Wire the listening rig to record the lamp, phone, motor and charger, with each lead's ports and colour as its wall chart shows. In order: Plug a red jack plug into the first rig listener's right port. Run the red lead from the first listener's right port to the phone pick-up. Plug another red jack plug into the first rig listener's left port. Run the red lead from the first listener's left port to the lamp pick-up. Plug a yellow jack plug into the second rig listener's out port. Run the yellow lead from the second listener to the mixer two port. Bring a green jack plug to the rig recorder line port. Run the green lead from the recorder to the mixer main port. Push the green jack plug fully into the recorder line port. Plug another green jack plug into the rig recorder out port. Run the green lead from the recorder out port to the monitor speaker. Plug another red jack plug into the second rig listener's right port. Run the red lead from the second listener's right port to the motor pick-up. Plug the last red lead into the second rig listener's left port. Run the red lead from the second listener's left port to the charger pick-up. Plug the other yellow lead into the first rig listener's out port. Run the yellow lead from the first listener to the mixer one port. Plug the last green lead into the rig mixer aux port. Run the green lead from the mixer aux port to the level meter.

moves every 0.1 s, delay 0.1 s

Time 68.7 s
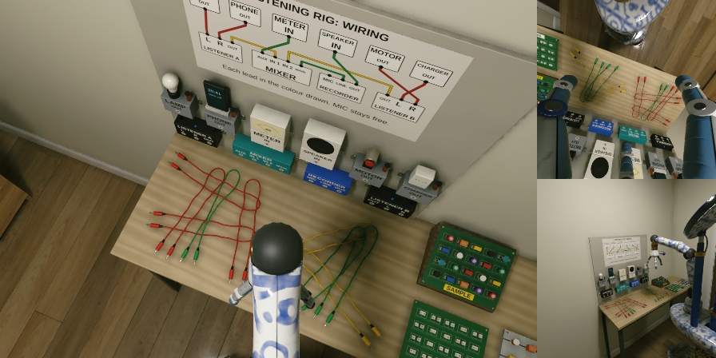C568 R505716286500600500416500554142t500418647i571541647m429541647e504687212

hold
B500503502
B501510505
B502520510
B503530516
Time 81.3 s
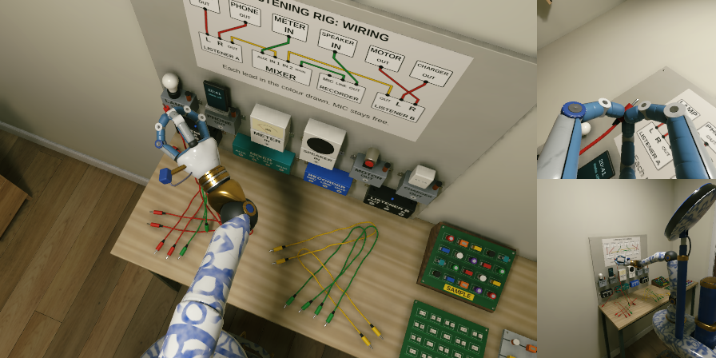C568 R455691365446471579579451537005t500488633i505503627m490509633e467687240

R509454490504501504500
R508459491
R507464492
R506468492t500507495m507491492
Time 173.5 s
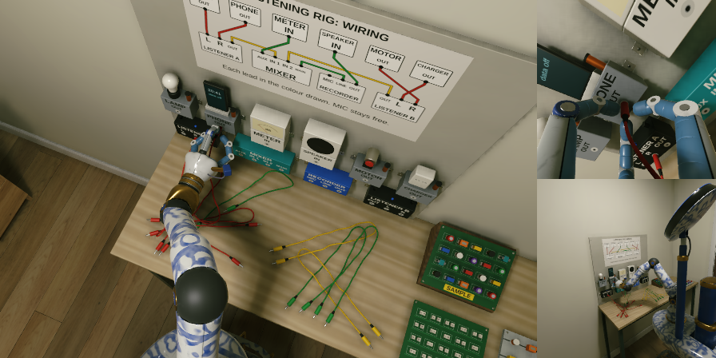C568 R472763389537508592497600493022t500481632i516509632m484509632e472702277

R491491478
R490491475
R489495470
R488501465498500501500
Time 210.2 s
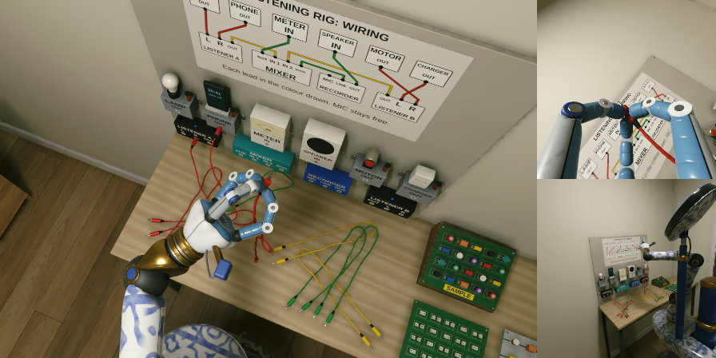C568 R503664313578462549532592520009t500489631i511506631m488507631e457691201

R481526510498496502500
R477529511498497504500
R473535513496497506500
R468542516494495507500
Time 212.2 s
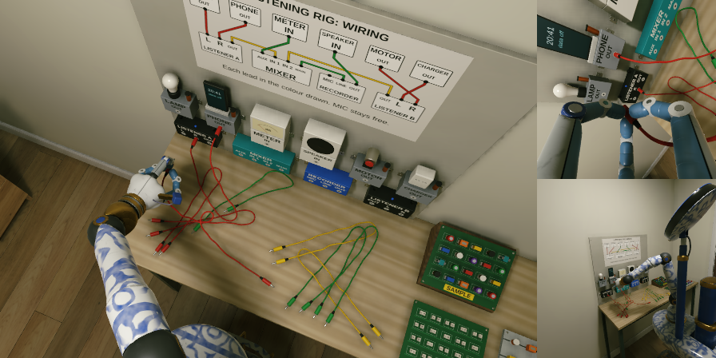C568 R443758364536549579466586462009t500489631i511506631m489507631e458689250

R489542545493492511500
R491542544493492510500
R495540540494493508500
R498536535496494507500
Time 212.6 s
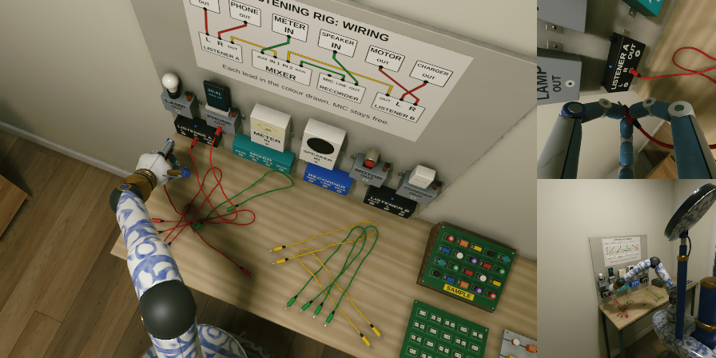C568 R438778383519563575459575448009t500489631i511506631m489507631e460698271

R501530527497495505500
R504525521499497503500
R505520516500498502500
R505516512500499501500
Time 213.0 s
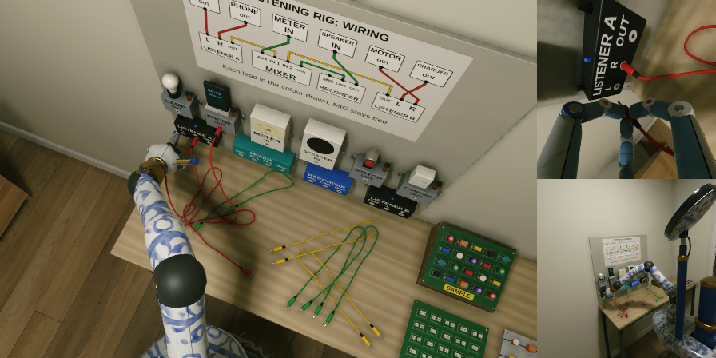C568 R437792394511567573456570443009t500489631i511506631m489507631e462707284

R505509507
hold
hold
hold
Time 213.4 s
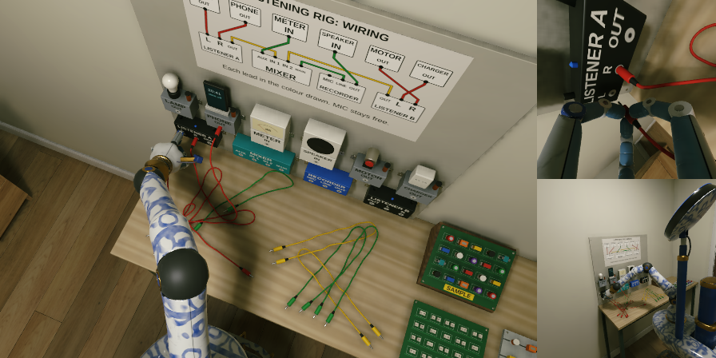C568 R439795396510567573456569443009t500489631i511506631m489507631e463711288

hold
hold
R501500502504503498500i485498489m516497489
R502501504508506497500
R501502504510507496500i485498490m515497489
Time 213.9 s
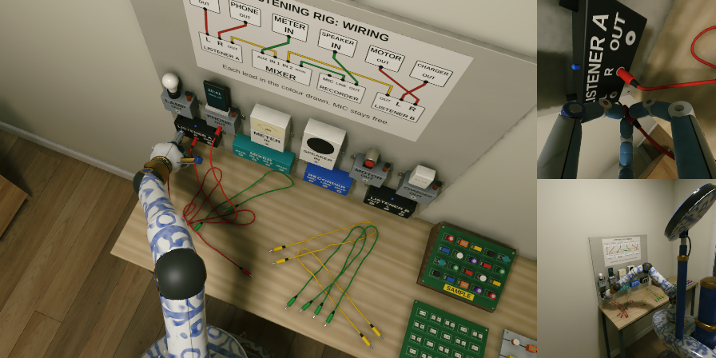C568 R439795397514564576456572447009t500489631i511506631m489507631e461711288

R502501505510507496500m515497490
R501500505506504498500i486498490
R502500504502502499500
R502500503
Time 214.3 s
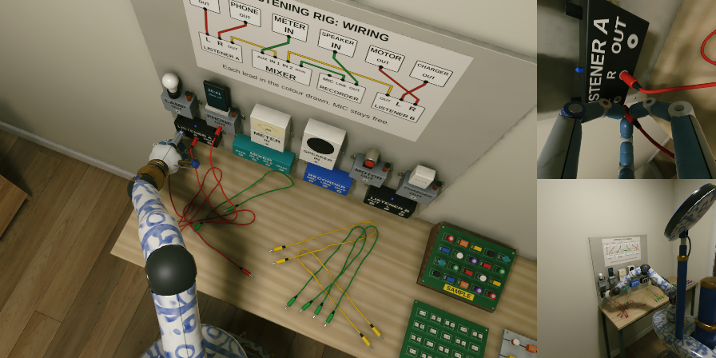C568 R440795399522555581456579459009t500489631i511506631m489507631e457713290

R501500503
R501499503
R502499502501500499500
R502499502507502497500
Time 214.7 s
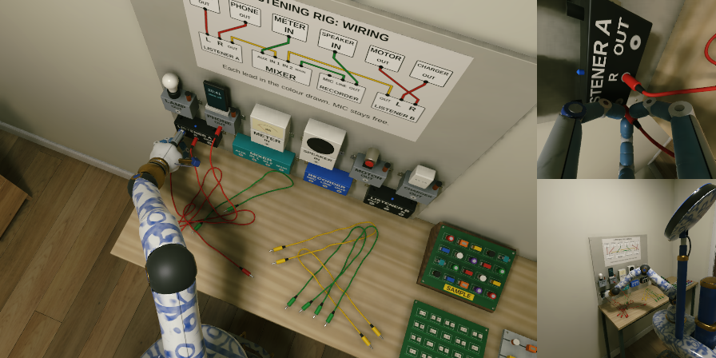C568 R441795401523554581456580459009t500490631i512506631m489507631e456714290

R502499502512504495500m514497490
R502498502510503497500t500505495i489494492m510493492
R502497503
R503497503t500503497i489494493
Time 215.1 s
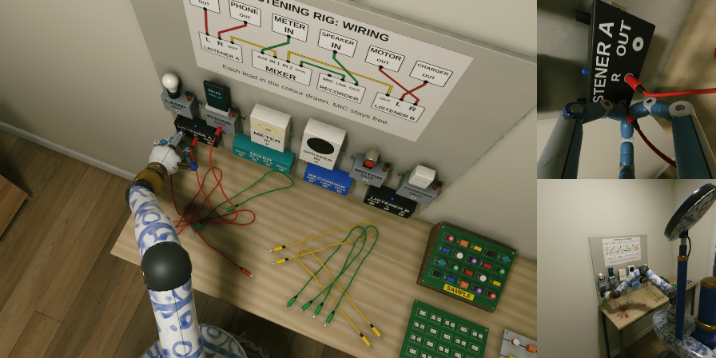C568 R441795401528543586458586471007t500492629i512506631m489507631e454716292

R503498503
R502500503t500502499
R501502503i489496493m511495493
R502502503
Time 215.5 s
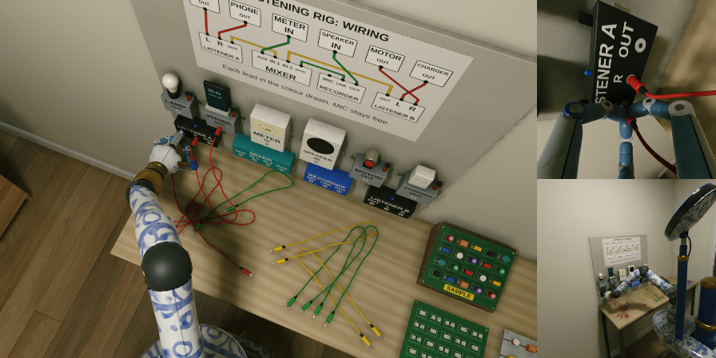C568 R441794402528543586458586471007t500492628i512505631m489506631e454716292

R502500503
Ri488496492
Rt500502500
hold
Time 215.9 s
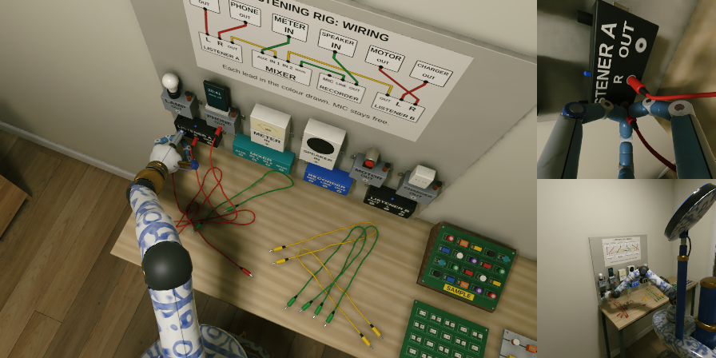C568 R442794402528542586458586471007t500492628i512505631m489506631e454716292

Rm512495492
hold
Rt500501500
R502500501500500499500i490497494m510496494
R501501501504499496500i496499498m504499498
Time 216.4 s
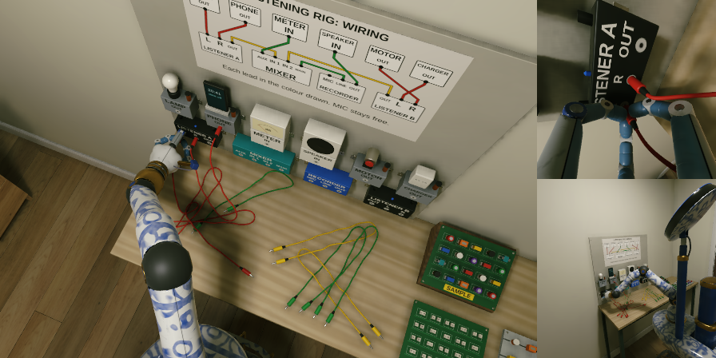C568 R442794402528542586459586471007t500492628i512505631m489506631e454716292

R501501500508498493500t500499500i501500500m499500500
R500501500509500491500i501501500m499501500
R500500500509502490500t500497500i502501500m498501500
R499501500509502488500t500497500i502502500m498502500
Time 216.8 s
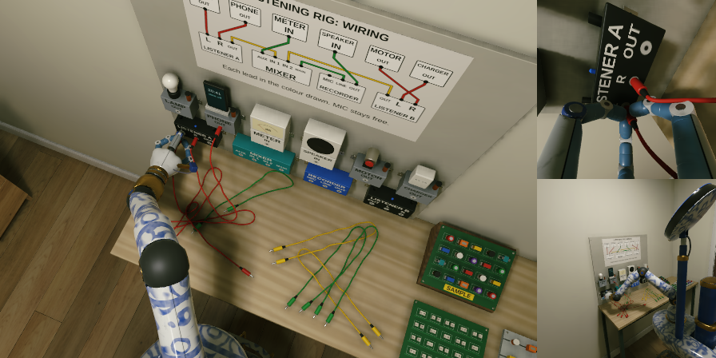C568 R442794402532530590469593480009t500491629i514506631m488506631e452719294

R499501499508502486500
R499502498506501486500i501501500m499501500
R499503498505500486500t500497501
R499502498504499489500t500496503i500501501m499500501
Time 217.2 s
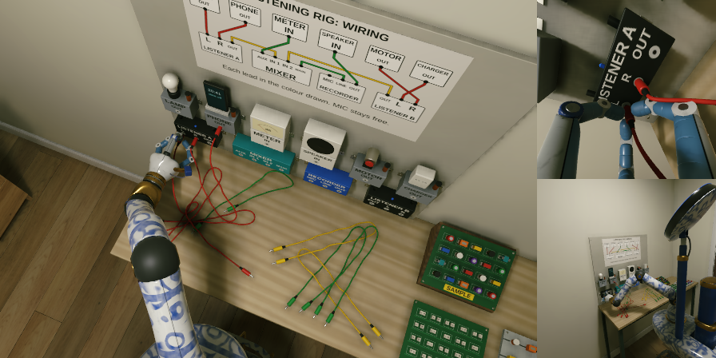C568 R441794402537513592488599490014t500488629i515507631m486508631e446724297

R500502498502500493500t500496503m499501501
R500501498501500497500t500497502i500501501
hold
Rt500498501
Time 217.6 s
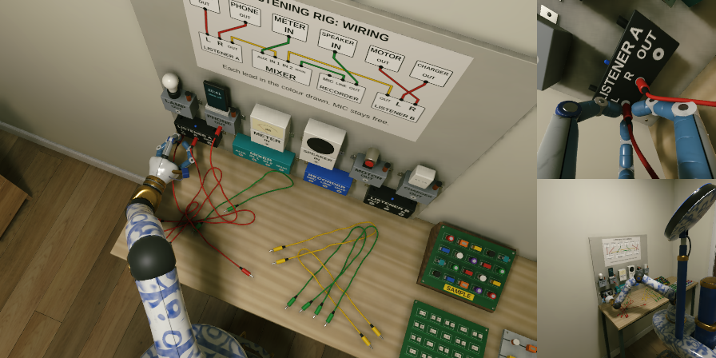C568 R441795401537507592497600493018t500484632i515508632m485508632e443727298

Rt500499501
hold
R500500501
R500500502
R500500503t500505500i496498500m504498500
hold
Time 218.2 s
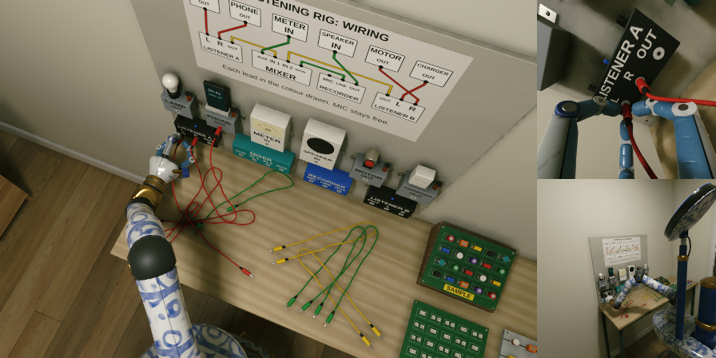C568 R441795402538507592497600493018t500483633i515508632m485509632e443728298

Rt500505500i496498500
Rt500504500i496498500m504498500
Rt500504497i493496496m506496496
Rt500509494i488493491m512493492
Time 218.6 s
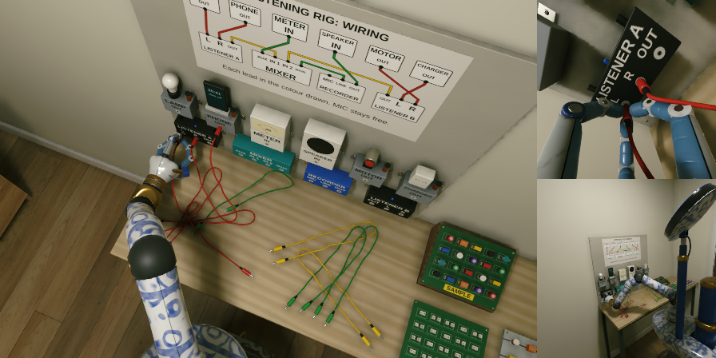C568 R441795402538507592497600493009t500488633i511507633m489507633e443728298

Rt500512491i483490486m516491487
Ri484491487m515492488
R501501501t500511492i485492488m514492489
R502501505t500510493i486492489m513493490
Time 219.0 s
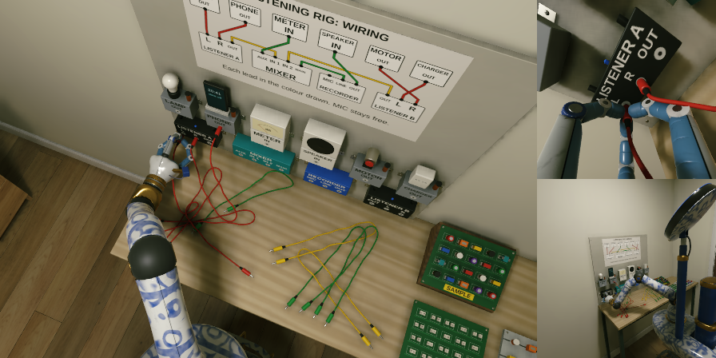C568 R441795402538507592497600493007t500489632i510506632m490505632e443728298

R504500509
R505500511t500511492i484491487m515492488
R505501511t500513491i482490486m516491487
R504501509t500515489i480489483m518489484
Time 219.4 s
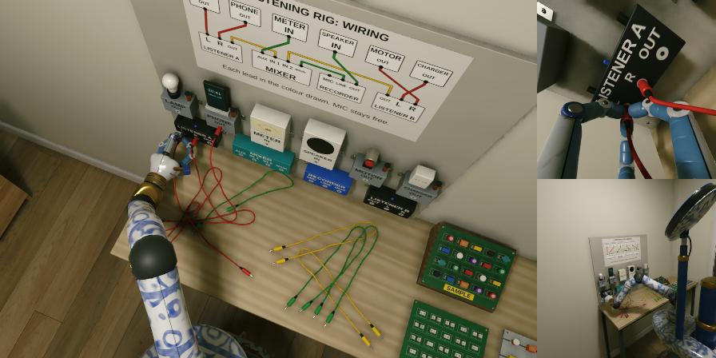C568 R442795404538507592497600493007t500489632i511506632m491506631e444729299

R502501504t500516489i478488482m519488483
R500501500t500517488i478488481m520488482
R500501498
Rt500516488
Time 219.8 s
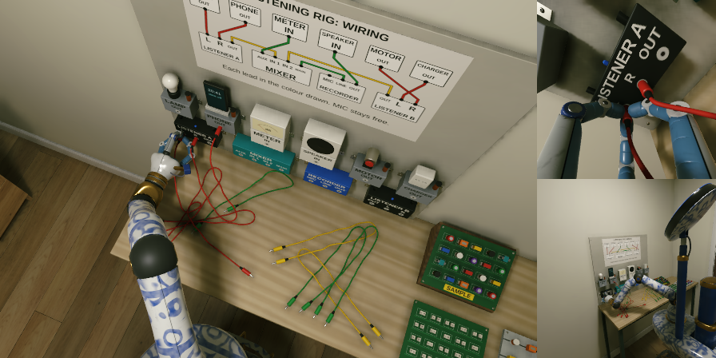C568 R442795404538507592497600493007t500489632i511505632m491505631e444729299

Rt500515489i480489483m518489484
Ri481490484m517490485
Rt500513491i482491486m516491487
Rt500512491i484492487m514492488
Rt500504495i492497493m506496494
Rt500496499i502502499m497502500
Rt500493500i505504500m493504501
Rt500493501i506505501m493505502
hold
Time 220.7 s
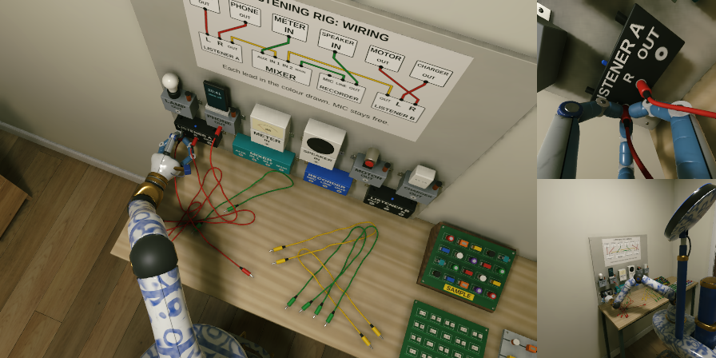C568 R442795404538507592497600493012t500485632i512506631m488506631e444729299

Rt500499501
Ri500500501m499500500
Rt500501500m500499500
hold
Rm501500500
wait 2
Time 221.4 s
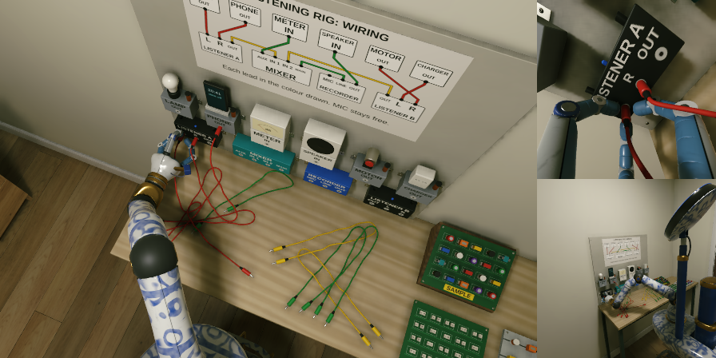C568 R442795404538507592497600493021t500481633i516509633m484509633e444729299

R497499494i501500500
R495499488t500499500m499501500
R494496484
R493493481t500498500i502501500m498501500e493488490
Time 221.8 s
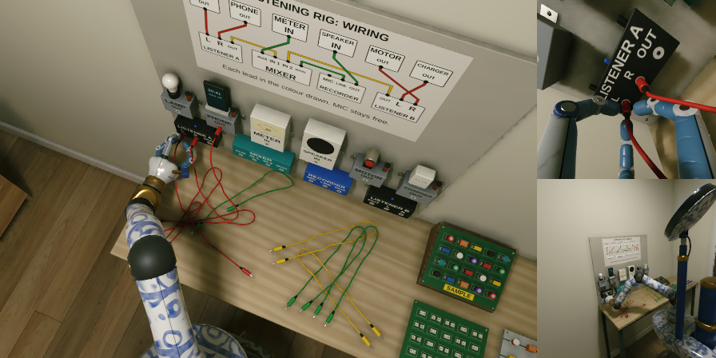C568 R441795400537507592497600493022t500481633i516509633m484510633e444727298

R491490478
R490490476
R490493472
R488496467500502501500
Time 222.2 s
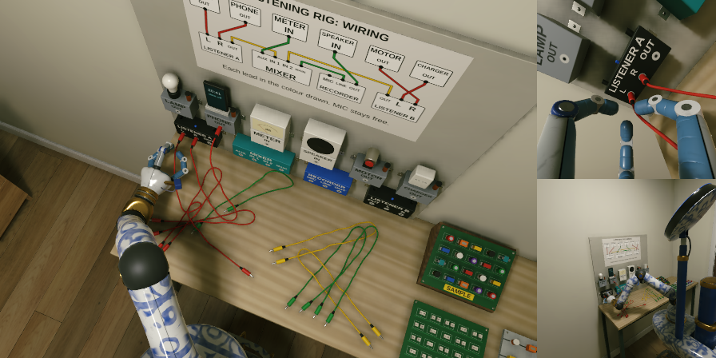C568 R436791388537507593497600493025t500479633i518510633m482511633e441720292

R492499459499508504500
R500501453497515509500
R511502452496521512500
R521504456495525514500
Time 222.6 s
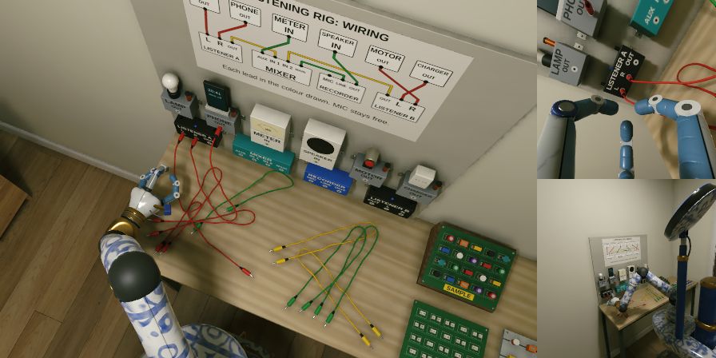C568 R435790371549514586487599492026t500479633i518510633m482511633e439715287

R526506463495526515500
R528506467495527515500
R529506470495527515500
R529506472494527515500
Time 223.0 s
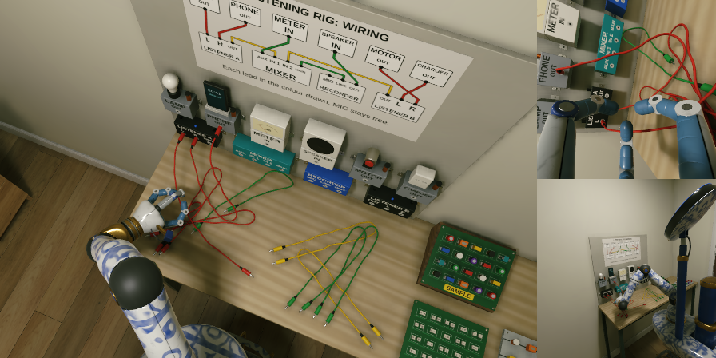C568 R447793354572532561463593495026t500479633i518510633m482511633e441711284

R529506473494527516500
R529506474495527516500
R529506474495526516500
R530506474494526516500
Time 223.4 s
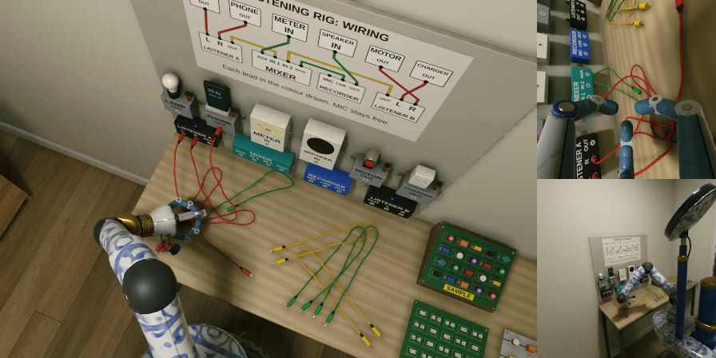C568 R460797341580553528443582508026t500479633i518510633m482511633e449707282

R531505473494526515500
R532507472495526516500
R535508469495527516500
R536510468495526515500
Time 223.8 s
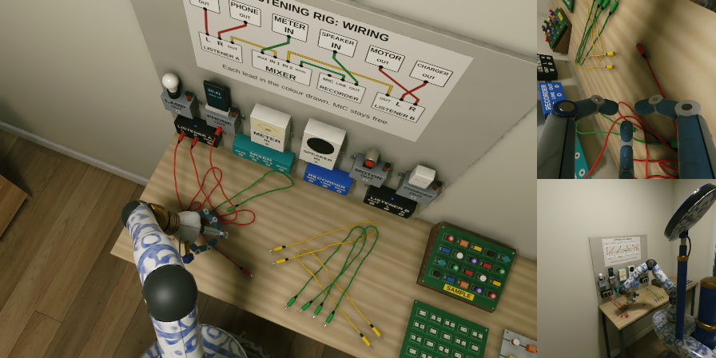C568 R473800327569572494432568527026t500479633i518510633m482511633e459703278

R532514471495522513500
R528517475496517511500
R519521484497512508500
R509521492498508505500
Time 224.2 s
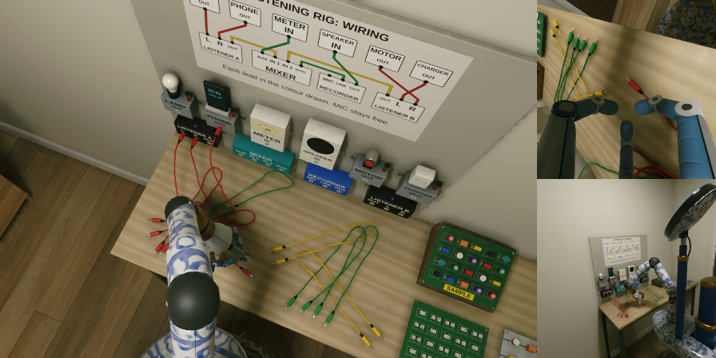C568 R485807315550582472431558544026t500479633i518510633m482511633e470701275

R503513498
R501503499500501501500
hold
R500500500
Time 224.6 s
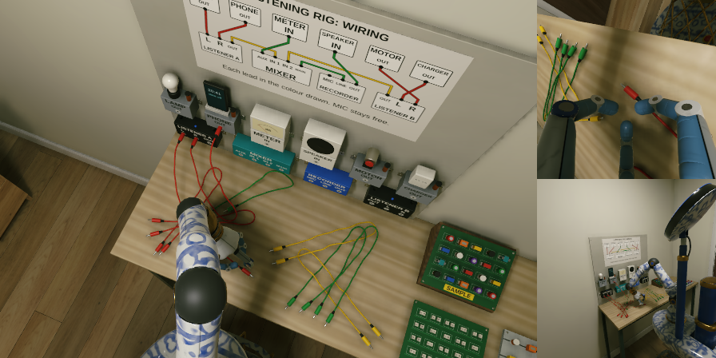C568 R487812313546583468432556547026t500479633i518510633m482511633e472703277

R500501499
R504502492500501500500
R507504485
R506508486500501500500
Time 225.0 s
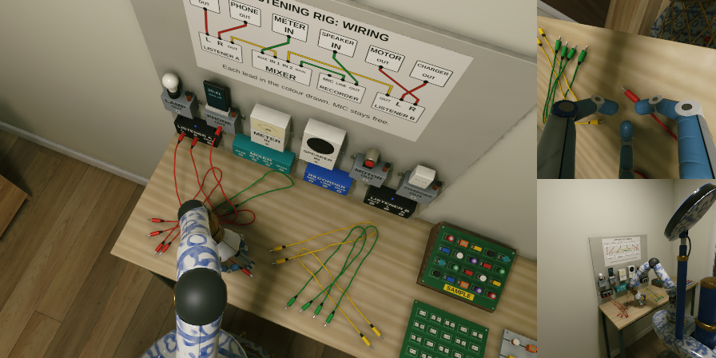C568 R488813311546583468432556548026t500479633i518510633m482511633e473702276

R504512490
R503512495
R501510498
R500506500
